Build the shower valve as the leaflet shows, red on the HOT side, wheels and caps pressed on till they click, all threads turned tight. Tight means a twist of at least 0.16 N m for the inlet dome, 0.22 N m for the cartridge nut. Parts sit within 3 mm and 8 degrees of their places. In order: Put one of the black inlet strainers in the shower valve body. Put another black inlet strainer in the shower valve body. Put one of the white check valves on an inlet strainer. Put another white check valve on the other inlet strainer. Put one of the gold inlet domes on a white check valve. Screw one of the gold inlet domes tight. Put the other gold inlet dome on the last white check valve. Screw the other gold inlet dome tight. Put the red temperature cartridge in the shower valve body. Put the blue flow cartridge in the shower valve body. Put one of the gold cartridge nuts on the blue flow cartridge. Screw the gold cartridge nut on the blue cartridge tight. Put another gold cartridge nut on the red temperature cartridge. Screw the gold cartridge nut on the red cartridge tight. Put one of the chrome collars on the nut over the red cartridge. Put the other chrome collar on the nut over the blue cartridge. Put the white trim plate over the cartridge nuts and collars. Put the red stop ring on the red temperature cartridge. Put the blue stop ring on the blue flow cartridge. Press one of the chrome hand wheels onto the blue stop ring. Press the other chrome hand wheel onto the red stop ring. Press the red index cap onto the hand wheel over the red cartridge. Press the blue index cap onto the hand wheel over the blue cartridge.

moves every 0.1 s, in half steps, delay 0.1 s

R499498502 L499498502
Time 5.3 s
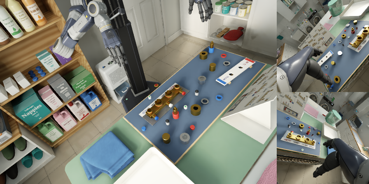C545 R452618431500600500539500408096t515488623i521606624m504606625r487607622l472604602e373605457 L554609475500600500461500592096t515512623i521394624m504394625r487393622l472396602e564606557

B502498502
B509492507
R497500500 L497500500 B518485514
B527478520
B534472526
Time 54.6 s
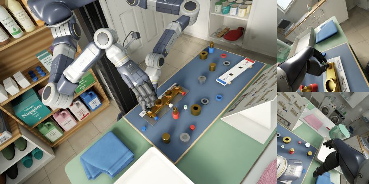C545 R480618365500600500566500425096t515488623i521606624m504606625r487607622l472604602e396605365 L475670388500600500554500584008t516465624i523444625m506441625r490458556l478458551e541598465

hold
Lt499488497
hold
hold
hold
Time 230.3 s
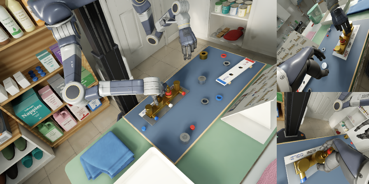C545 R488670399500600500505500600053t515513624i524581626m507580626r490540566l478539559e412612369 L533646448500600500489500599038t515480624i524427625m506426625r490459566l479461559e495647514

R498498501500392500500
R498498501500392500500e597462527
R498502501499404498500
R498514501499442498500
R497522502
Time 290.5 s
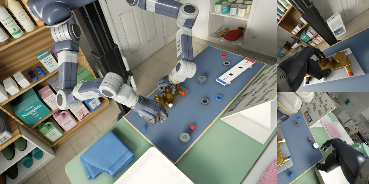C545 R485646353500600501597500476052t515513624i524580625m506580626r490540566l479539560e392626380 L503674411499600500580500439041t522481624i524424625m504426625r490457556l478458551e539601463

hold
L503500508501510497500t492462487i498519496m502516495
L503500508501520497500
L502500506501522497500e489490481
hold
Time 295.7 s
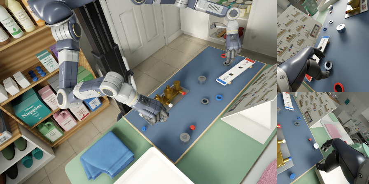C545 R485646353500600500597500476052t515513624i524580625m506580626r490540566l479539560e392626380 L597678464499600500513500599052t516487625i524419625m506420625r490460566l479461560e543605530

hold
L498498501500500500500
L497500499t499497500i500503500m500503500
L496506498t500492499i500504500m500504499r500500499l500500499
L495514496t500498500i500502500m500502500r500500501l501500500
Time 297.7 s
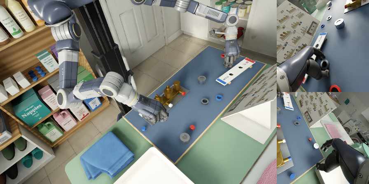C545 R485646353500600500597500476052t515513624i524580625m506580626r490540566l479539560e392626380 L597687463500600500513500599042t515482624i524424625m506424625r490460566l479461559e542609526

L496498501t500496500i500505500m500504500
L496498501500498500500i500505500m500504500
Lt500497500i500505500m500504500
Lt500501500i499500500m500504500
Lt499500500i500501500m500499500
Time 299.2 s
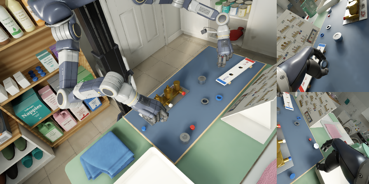C545 R485646353500600500597500476052t515513624i524580625m506580626r490540566l479539560e392626380 L581677454500600500511500599031t515477624i524431625m506430625r490460559l479460554e540606536

L411472453t502484497i499509498m500507498r500499498l500499498e504480509
L411472453t502484496m500508497e508480502
L410472452r499499499e514478493
L410472452t501485497i499508498m500507498l500499499e519478485
L410472452t501487497i499507498m500505498r500499499e521480477
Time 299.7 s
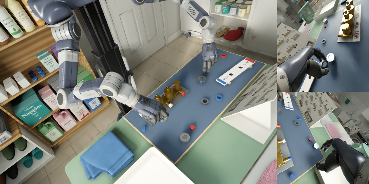C545 R485646353500600500597500476052t515513624i524580625m506580626r490540566l479539560e392626380 L557670441501600500512500599030t515477624i524431625m506431625r490459557l478459552e541600539

L411472453t501489498i499506499m500505499r500498499e522482468
L411472453499502503500e523486463
L411472453
L411472453
L410472452
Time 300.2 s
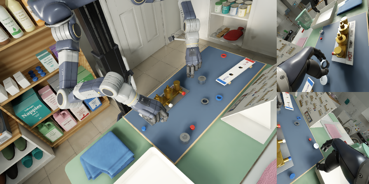C545 R485646353500600500597500476052t515513624i524580625m506580626r490540566l479539560e392626380 L533663428500600500513500599031t515477624i524431626m506430625r490457556l478458551e547595531

L410472452
L411474453500500500500
L415476456e507522421
L422482458e503520421
L441496469e498520439
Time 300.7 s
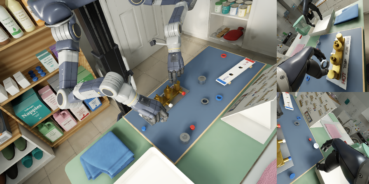C545 R485646353500600500597500476052t515513624i524580625m506580626r490540566l479539560e392626380 L510656415500600500513500599031t515477624i524431626m506430625r490457556l478458551e550601513

L465508483
L484508494
hold
hold
L499500503
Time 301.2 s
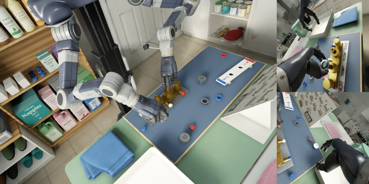C545 R485646353500600500597500476052t515513624i524580625m506580626r490540566l479539560e392626380 L503657411500600500513500599031t515477624i524431626m506430625r490457556l478458551e549605504

hold
hold
L499500503
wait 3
L499506503
L499516503
L499524503
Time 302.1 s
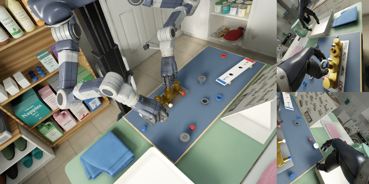C545 R485646353500600501597500476052t515513624i524580625m506580626r490540566l479539560e392626380 L503658411500600500513500599031t515477624i524431626m506430625r490457556l478458551e549605504

L499528503
L499524503
L497516502499500498500
L498508501
hold
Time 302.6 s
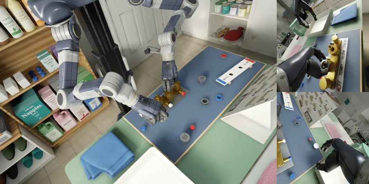C545 R485646353500600501597500476052t515513624i524580625m506580626r490540566l479539560e392626380 L503664412500600500513500599031t515477624i524431626m506430625r490457556l478458551e547609505

hold
hold
L498508501
L499518503
L499522503
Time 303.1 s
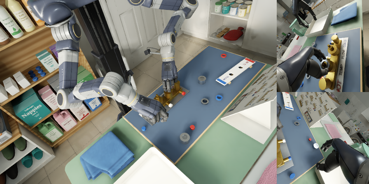C545 R485646353500600501597500476052t515513624i524580625m506580626r490540566l479539560e392626380 L503665412500600500513500599031t515477624i524431626m506431625r490457556l478458551e547609505

L498522501
L498514501
hold
hold
Lt500491498i499505499m500504499
Lt500497500i500502500m500501500
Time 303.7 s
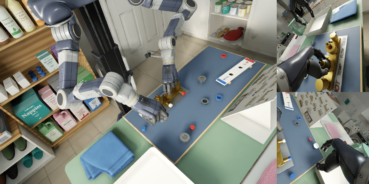C545 R485646353500600501597500476052t515513624i524580625m506580626r490540566l479539560e392626380 L503670412500600500513500599032t515478624i524431626m506430625r490457556l478458551e546611506

Lt500501500i500499500m500499500
L499496503500498500500t500502500i500498500m500498500
L499484503t500503500i500496500m500497500
L503470501t500504500i500496500m500496500e512478492
L520470494t500505500i500493500m500494500r500500503l500502504
L540478488r500501504l500501503
L563490480r500502507l501502506
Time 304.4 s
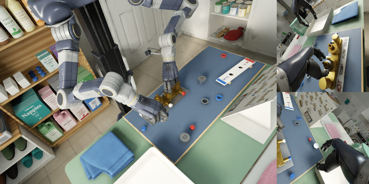C545 R485646353500600500597500476052t515513624i524580625m506580626r490540566l479539560e392626380 L505665411500600500512500599042t515482625i524425626m506425625r490457557l478459552e548608505

L582504475r500501504l500500503
L589512472500502500500r500499503l500500503
L589516472r500500502l500500502
L589518472
L588522473e500498478
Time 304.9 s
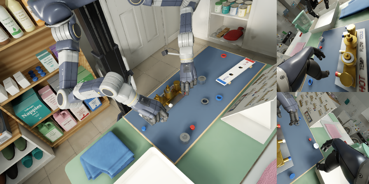C545 R485646353500600500597500476052t515513624i524580625m506580626r490540566l479539560e392626380 L527666404500600500513500599047t515484625i524422626m506422625r490458563l478460557e551601504

L581530477r500501501l500500501e497508473
L570538480r500501501e491520472
L546540486r500500502l501501501
L523534494r500500501
L507520500
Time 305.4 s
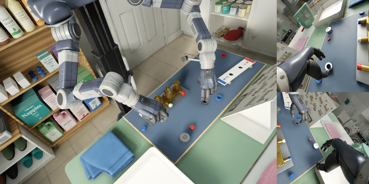C545 R485646353500600500597500476052t515513624i524580625m506580626r490540566l479539560e392626380 L547675397500600500513500599047t515485625i524422626m506422625r490460565l478460559e549604498

hold
hold
hold
L497506499
L497516499
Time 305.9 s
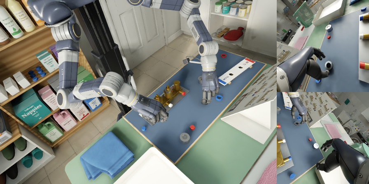C545 R485646353500600500597500476052t515513624i524580625m506580626r490540566l479539560e392626380 L548678397500600500513500599047t515485625i524422626m506422625r490460566l479461560e549605497

L496528501
L498532501
L498528501
L498520501
L497510502
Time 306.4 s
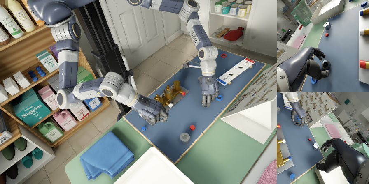C545 R485646353500600501597500476052t515513624i524580625m506580626r490540566l479539560e392626380 L548685397500600500513500599047t515485625i524422626m506422625r490460566l479461560e546610496

hold
hold
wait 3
L498496501
hold
hold
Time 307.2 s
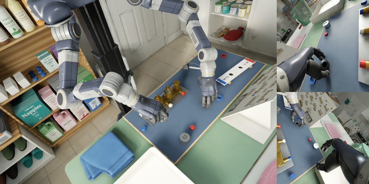C545 R485646353500600501597500476052t515513624i524580625m506580626r490540566l479539560e392626380 L548686397500600500513500599047t515485625i524422626m506422625r490460566l479461560e546610496

hold
Lt500495500i500506500m500505500
hold
Lt500495500i500507500m500505500
L498498501500498500500t500495500i500507500m500505500
Lt500495500i500507500m500505500
Lt500499500i499507500m500505500
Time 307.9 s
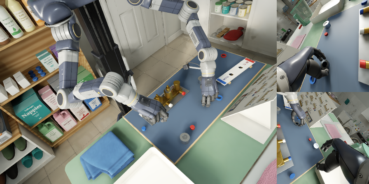C545 R485646353500600501597500476052t515513624i524580625m506580626r490540566l479539560e392626380 L548686397500600500512500599035t515479625i524430626m506428625r490460566l479461560e546610496

Lt500501500i499502499m500505500
Lt501492498i499505498m500502499
L499500503500498500500t501483497i499507498m500503498r500500497l500500498
L499498503t502480496i499508498m500504498e504494495
L497488502t501483496i499509498m500505498r500500497l501500497
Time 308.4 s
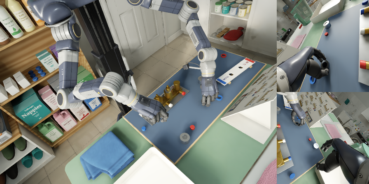C545 R485646353500600501597500476052t515513624i524580625m506580626r490540566l479539560e392626380 L548686397500600500511500599031t515479624i524432626m506432625r490460565l479461559e546610496

L491476501i499510498m500507498r500500497l501499497
L472464502r500500497
L450454504t501484496i498511497r500500497l500500498
L426448504t502483496r500500497l500500498
L408446503t502482496m500507497l500500498e512470497
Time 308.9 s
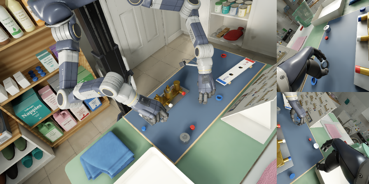C545 R485646353500600501597500476052t515513624i524580625m506580626r490540566l479539560e392626380 L542679397500600500511500599030t515477624i525432626m506432625r490460560l479460555e549606497

L402448505500502500500t501486497i499508498m500506498r500499497l500499498
L404448504i500504500m500504500l500499498
L404446504t499509504i501496503m500498503r500500508l500501507
L422456502t499507504i501498503m500500503
L461480502t499504503i501501502m500502502
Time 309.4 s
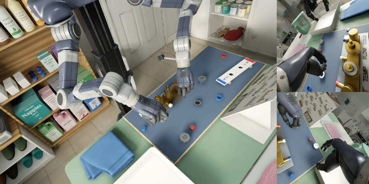C545 R485646353500600501597500476052t515513624i524580625m506580626r490540566l479539560e392626380 L517665398501600500512500599003t516460621i523444624m506440624r491460559l479460553e550601495

Lt500497501i500506500m500505500
L499500503t500495500i500507499m500506499
Lt500499500i500503500m500501500
L511504502t500510500i500485500m500489500
L529512500t500520500i500480500m500481500
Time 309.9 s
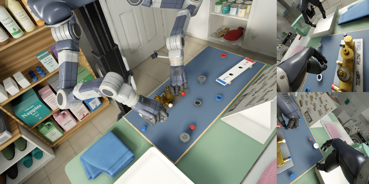C545 R485646353500600501597500476052t515513624i524580625m506580626r490540566l479539560e392626380 L512662398500600500512500599001t515462624i524448626m506444625r491460566l479461560e550601494

L554524498t500520500i500479500m500481500
L576534495i500487500
L586542496
L584546497500502500500
L567542499
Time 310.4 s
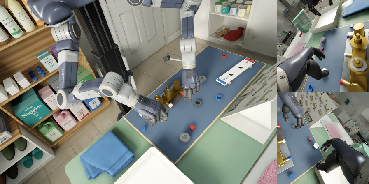C545 R485646353500600500597500476052t515513624i524580625m506580626r490540566l479539560e392626380 L528670396500600500512500599046t515484625i524423626m506423625r491460566l479461560e550602496

L542536498e494512494
L517524501
hold
hold
L500506500
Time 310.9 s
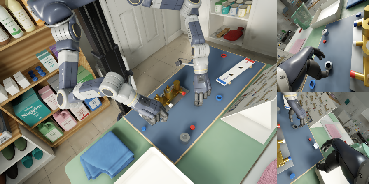C545 R485646353500600500597500476052t515513624i524580625m506580626r490540566l479539560e392626380 L539678396500600500513500599047t515485625i524423626m506422625r491460566l479461560e549604496

L500518500
L497528499
L498534501
L498528501
L497520502
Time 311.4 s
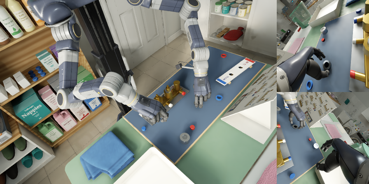C545 R485646353500600501597500476052t515513624i524580625m506580626r490540566l479539560e392626380 L539684395500600500513500599047t515485625i524423626m506422625r491460566l479461560e547608495

hold
L498502501
hold
hold
L499500503t500495500i500506500m500504500
Lt500494500m500505500
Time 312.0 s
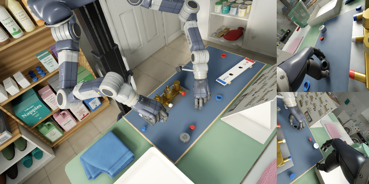C545 R485646353500600500597500476052t515513624i524580625m506580626r490540566l479539560e392626380 L539687395500600500513500599047t515484625i524423626m506423625r491460566l479461560e546609494

L499502503500498500500t500494500i500507500m500505500
Lt500495500i500508499m500505500
Lt500496500i499508499m500505500
Lt500496500i499508499m500505500
Lt500500499i499501500m500502500
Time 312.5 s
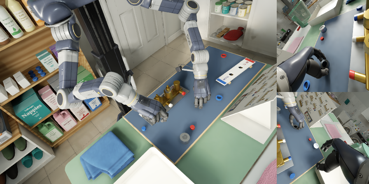C545 R485646353500600500597500476052t515513624i524580625m506580626r490540566l479539560e392626380 L539687395500600500512500599032t515478625i524431626m506430626r491460566l479461560e546610495

L499502503499498498500t500493499i499504499m500503499r500500499l500500499
Lt501486497i499507498m500505498r500500497l500500497
L499500503t502480495i499509497m500507497l501500497
L498492501i499509498r500500497
L494480502m500507498r499500497l501499497e508486497
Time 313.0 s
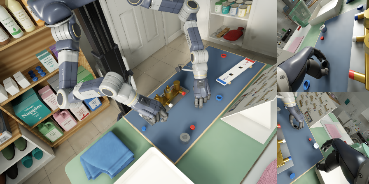C545 R485646353500600500597500476052t515513624i524580625m506580626r490540566l479539560e392626380 L539687396501600500511500599030t515477624i524432625m506432625r491460563l479461557e546610495

L479466502i499510498e512478499
L461454502t501483496r500500497
L438448505m500508497r500499497l500500498
L423444508
L416444508501502502500r500499497l500500498
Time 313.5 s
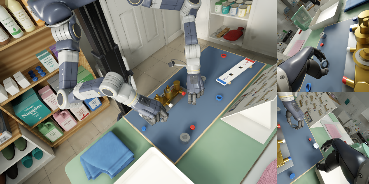C545 R485646353500600500597500476052t515513624i524580625m506580626r490540566l479539560e392626380 L529676396501600499511501599030t515476624i525431626m506431625r490459559l479460554e549605496

L417444505
L417446505
L415446506r499499499l500499499e500492471
L413446507e498490465
L415450506500502500500e494496458
